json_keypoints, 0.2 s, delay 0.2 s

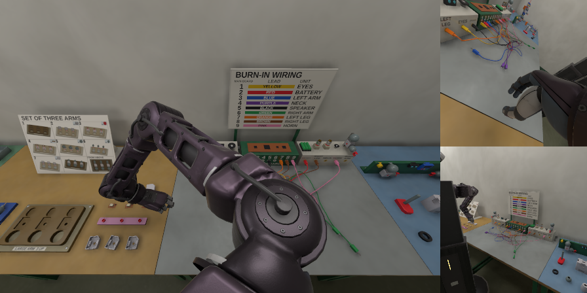R 415 -201 112, 4 -10 -99, -91 -41 0, 26, tips 13 20 104, 20 59 105, 5 59 105, -8 33 55, -18 33 50. Base. Head -60 46. Camera 92 -71 713, 35 -60 -72, -87 -50 0
{"arm": {"points": [410.0, -188.5, 231.2, 435.8, -191.1, 111.8, 393.9, -209.9, 112.0], "thumb": [12.8, 20.2, 104.4], "index": [20.2, 58.9, 105.5], "middle": [5.4, 58.6, 104.7], "ring": [-8.4, 33.3, 55.4], "little": [-17.9, 32.7, 50.0]}, "base": [0.0, 0.0, 0.000], "head": [-1.046, 0.804]}

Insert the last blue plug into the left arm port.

{"arm": {"points": [376.0, -275.0, 230.6, 401.1, -281.3, 111.2, 356.4, -293.2, 111.4], "thumb": [12.7, 20.3, 104.4], "index": [20.2, 59.1, 105.5], "ring": [-8.4, 33.3, 55.6], "little": [-17.7, 32.7, 50.0]}, "base": [-0.1, 0.0, 0.000], "head": [-1.044, 0.805]}
